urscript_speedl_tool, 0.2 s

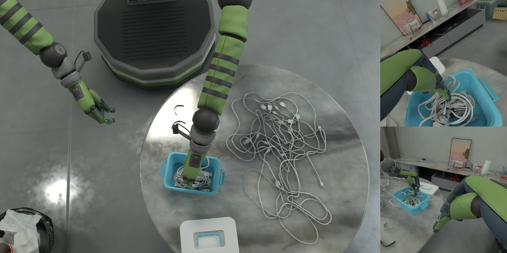R -287 1079 460, 50 86 -11, 18 -23 -96, 11, tips 17 23 147, 15 64 144, 6 34 82. L -46 1208 283, -16 99 -7, 14 9 99, 0, tips 13 -33 146, 15 -43 144, 6 -35 77. Camera 1777, -3 93 36, 100 3 0

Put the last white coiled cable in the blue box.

speedl(in_tool([0.000, 0.000, 0.000, 0.00, 0.00, 0.00]), a=5) # right
rq_move(232) # right
set_thumb([0.000, 0.000, 0.000]) # right
set_index([0.000, 0.000, 0.000]) # right
set_middle([0.000, 0.000, 0.000]) # right
speedl(in_tool([-0.011, 0.011, 0.069, -0.04, -0.09, 0.07]), a=5) # left
rq_move(255) # left
set_thumb([0.000, 0.000, 0.000]) # left
set_index([0.000, 0.000, 0.000]) # left
set_middle([0.000, 0.000, 0.000]) # left
